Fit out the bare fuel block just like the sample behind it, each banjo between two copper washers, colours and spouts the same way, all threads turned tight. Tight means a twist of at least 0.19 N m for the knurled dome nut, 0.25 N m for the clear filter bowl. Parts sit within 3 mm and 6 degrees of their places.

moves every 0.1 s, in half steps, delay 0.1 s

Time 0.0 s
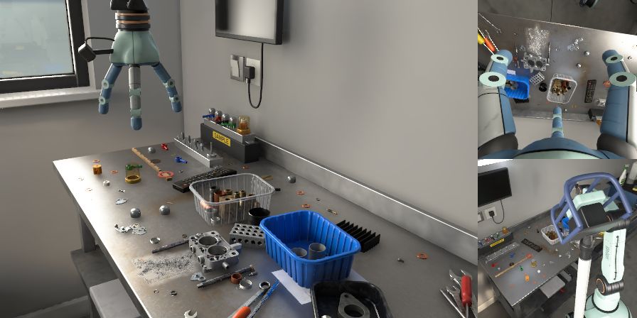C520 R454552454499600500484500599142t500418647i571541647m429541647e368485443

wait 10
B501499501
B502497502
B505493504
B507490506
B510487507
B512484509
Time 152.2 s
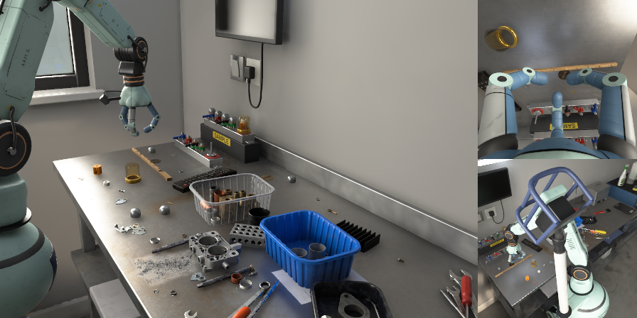C520 R422598570501600500506499600032t500476632i521512633m479512633e395489504

R418502436
R418504436498504502500
R418510438498504502500
R423524442498504502500
R429540447500506502500
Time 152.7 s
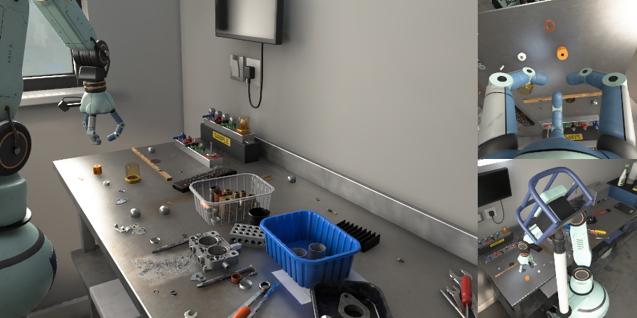C520 R400600553501600501510499600032t500476632i521512633m479512633e386482487

R440562456
R455578465500504502500
R474576481498504502500
R489566493
R496538498500502502500
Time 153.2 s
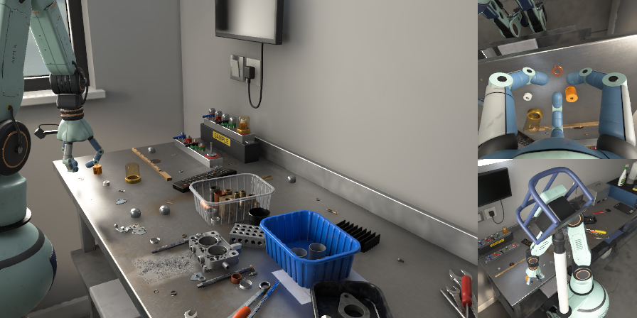C520 R387618543501600499514500599032t500476632i521512633m479511633e386483492

hold
hold
hold
R500516502
R502530502
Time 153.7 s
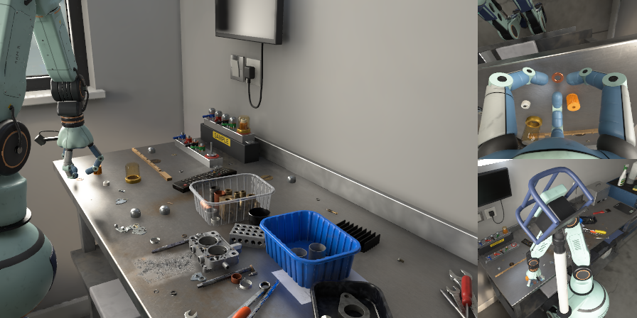C520 R387621543500600500515500599032t500476632i521512633m479512633e387485496

R502522500
hold
Rm500501501
hold
Rt500505501i496498501m504498501
hold
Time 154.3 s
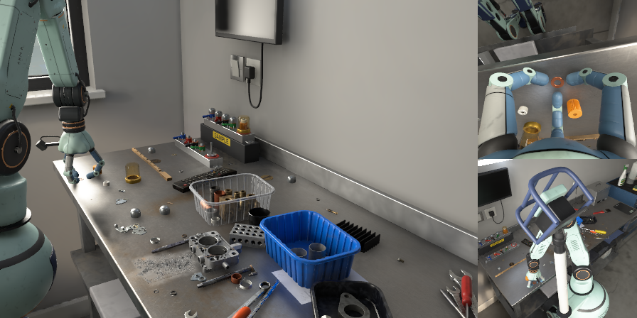C520 R387625543500600500515500599031t500476632i520512632m480511632e388486501

R498502500
Rt500503500i496498500m504498500
R500502500t500503500i496497500m504498500
R500500500i496497500m504498500
Rt500503500i496498500m504498500
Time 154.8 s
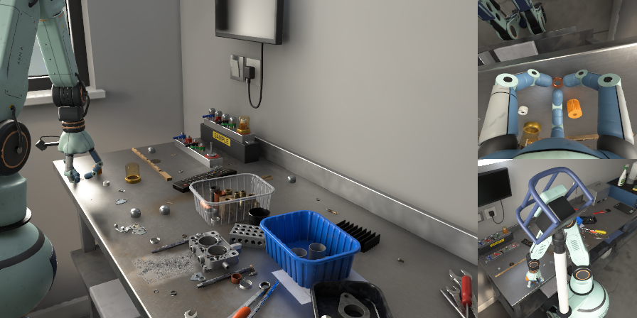C520 R387624543500600500515500599018t500483632i515509632m485509632e387486500

R500502500t500504500i496498500m504497500
Rt500499500i499500500m501500500
Rt500501499i497498498m503498498
R500502500t500502497i495497496m505497496
Rt500503498
hold
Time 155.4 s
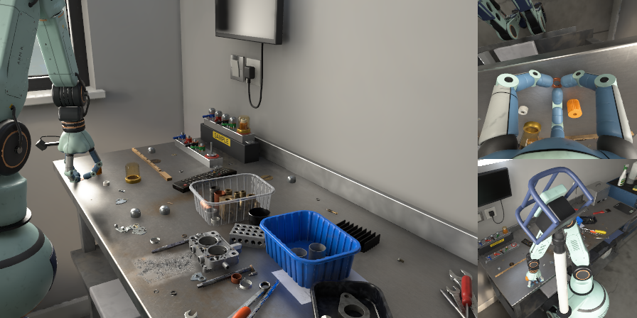C520 R387624543500600500515500599014t500484632i513507633m487507633e387486500

hold
R500492500
R500478500
R502454504500498500500
R507434509500496500500
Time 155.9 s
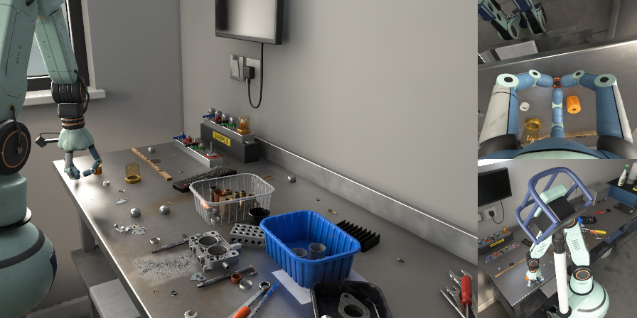C520 R387621543500600500514500599014t500484632i513507633m487507633e387485498

R518420522500496500500
R529414535500496500500
R543426554500496500500
R556446570500496500500
R564468583498496500500
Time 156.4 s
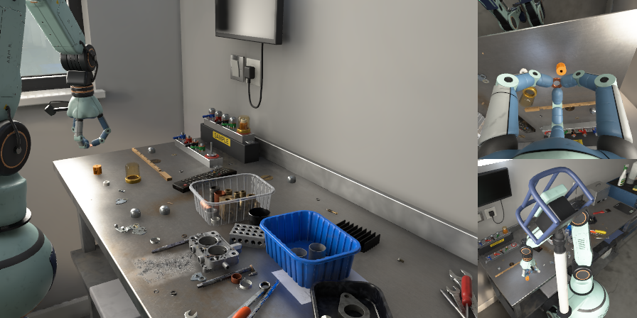C520 R395600553500600501511499599014t500484632i513507632m487507633e385482486

R566486585498496498500
R568494587500496498500
R568498585502496498500
R568500585502496498500
R566502585502496498500
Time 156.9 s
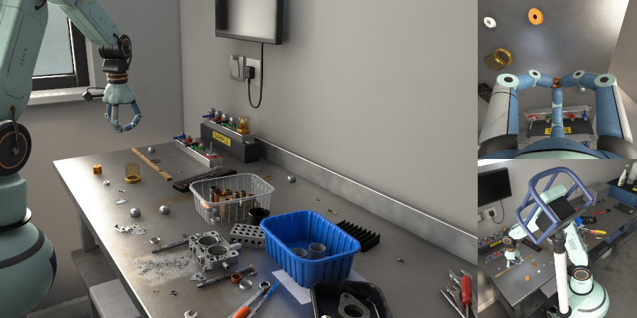C520 R413597577500600500507500600014t500484632i513507632m487507633e392488503

R566502585500496498500
R568500587500494498500
R568500585
R566502585502496498500
R566506585502496498500
